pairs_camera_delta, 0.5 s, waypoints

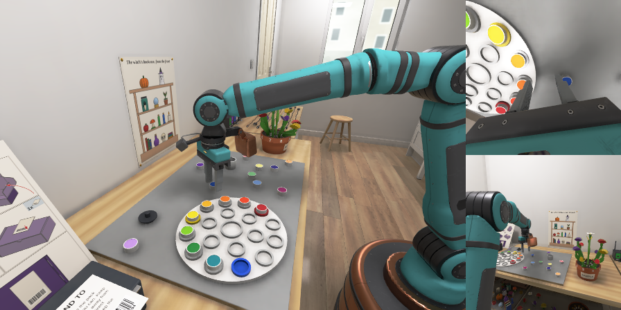R -58 82 647, -2 91 42, -57 -36 74, 46. Camera 417, 2 -91 -42

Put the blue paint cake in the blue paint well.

position x=-4 y=-16 z=+53 rotation rx=+0.3 ry=+0.0 rz=+0.2
